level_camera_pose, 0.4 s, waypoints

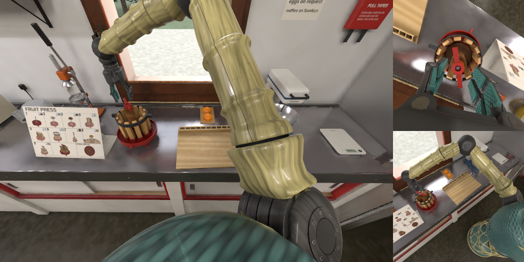R -386 432 691, 1 100 1, -98 1 -18, 58. Base. Head -40 45. Camera 752, 0 71 71, 100 0 0
R404608423501600501402501482058 B500500500 E500500

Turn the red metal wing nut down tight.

R404598409501600501402501481058
